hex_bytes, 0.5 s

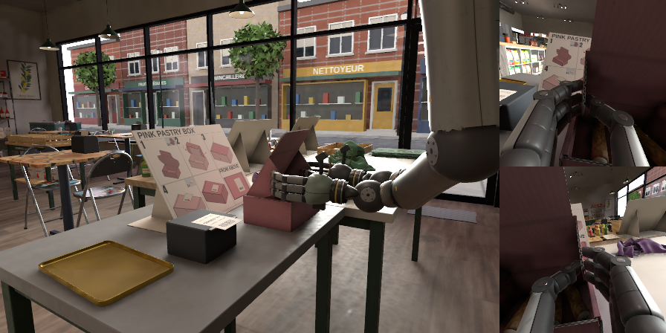R 174 191 1014, -81 -4 59, 58 5 81, 0, tips 0 -8 144, 23 6 146, 0 7 147, -23 8 147. L 72 188 856, -89 -5 46, 46 -5 89, 0, tips 0 8 145, 23 -7 146, 0 -6 147, -23 -6 147. Base. Camera 1115, 0 17 99, 100 1 0

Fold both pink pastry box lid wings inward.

7F88007D6800800800FFF8006EA89680089784580089F8448008BF84C800800800800800800FFF800800800800800800800800800800800800800800800
